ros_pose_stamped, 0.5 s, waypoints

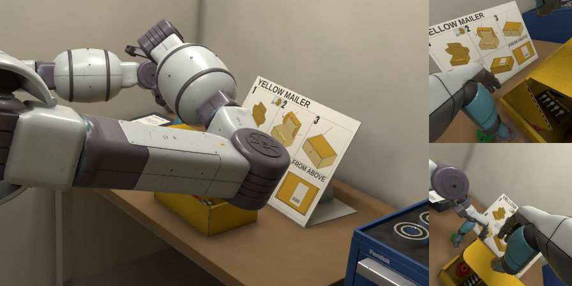R 767 148 270, 18 0 -98, 96 23 18, 50, tips 21 23 154, 30 93 155, 6 93 155. L 854 232 93, -13 -28 -95, -89 45 -1, 100, tips 21 2 153, 30 -118 155, 5 -118 154. Base. Camera -324 -1127 873, 63 68 -38, 75 -65 7
right_pose: {position: {x: 0.7670, y: 0.1478, z: 0.2702}, orientation: {x: 0.619, y: 0.780, z: 0.055, w: 0.072}}
right_gripper: {position: 0.0499}
right_thumb: {thumb_x: 0.0215, thumb_y: 0.0230, thumb_z: 0.1535}
right_index: {index_x: 0.0297, index_y: 0.0933, index_z: 0.1546}
right_middle: {middle_x: 0.0057, middle_y: 0.0933, middle_z: 0.1545}
left_pose: {position: {x: 0.8536, y: 0.2316, z: 0.0929}, orientation: {x: 0.519, y: -0.840, z: 0.086, w: 0.133}}
left_gripper: {position: 0.1000}
left_thumb: {thumb_x: 0.0212, thumb_y: 0.0020, thumb_z: 0.1534}
left_index: {index_x: 0.0302, index_y: -0.1184, index_z: 0.1548}
left_middle: {middle_x: 0.0055, middle_y: -0.1185, middle_z: 0.1545}
base: {forward: 0.0000, left: 0.0000, turn_left: 0.000}

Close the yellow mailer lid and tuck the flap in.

right_pose: {position: {x: 0.7630, y: 0.1498, z: 0.2470}, orientation: {x: 0.625, y: 0.773, z: 0.065, w: 0.088}}
right_gripper: {position: 0.0501}
right_thumb: {thumb_x: 0.0216, thumb_y: 0.0228, thumb_z: 0.1535}
right_middle: {middle_x: 0.0057, middle_y: 0.0937, middle_z: 0.1545}
left_pose: {position: {x: 0.8392, y: 0.2213, z: 0.0759}, orientation: {x: 0.514, y: -0.843, z: 0.085, w: 0.134}}
left_gripper: {position: 0.1001}
left_thumb: {thumb_x: 0.0213, thumb_y: 0.0019, thumb_z: 0.1534}
left_middle: {middle_x: 0.0055, middle_y: -0.1186, middle_z: 0.1545}
base: {forward: 0.0001, left: 0.0001, turn_left: 0.000}
